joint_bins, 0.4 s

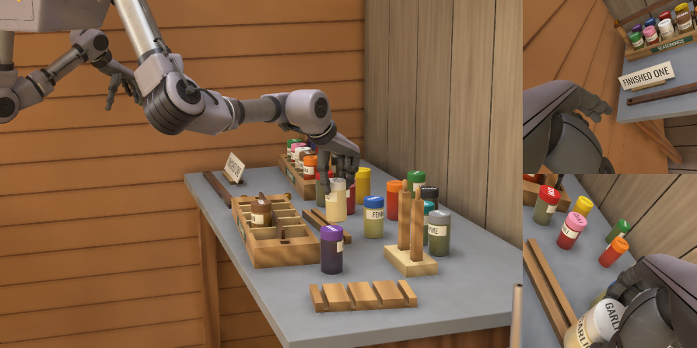R joints -12 36 100 31 -49 6, 432 -460 142, 1 -1 -100, 100 2 1, 40, tips 15 18 124, 23 74 126, 5 73 125, -12 42 57, -28 39 52. L joints -13 12 135 8 -85 8, 385 300 266, 0 0 -100, -100 0 0, 96, tips 15 12 123, 26 -105 124, 5 -106 125, -16 -106 122, -40 -102 103. Torso joints 654. Base. Camera -840 -1558 588, 67 70 -24, 72 -69 -3

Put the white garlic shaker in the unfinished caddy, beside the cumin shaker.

102 112 187 101 99 141 68 128 128 128 128 128 128 128 128 128 128 128 128 128 129 127 128 128 128 128 128 128 255 128 128 128 128 128 128 128 128 128 128 128 128 128 128 128 128 128 128 128
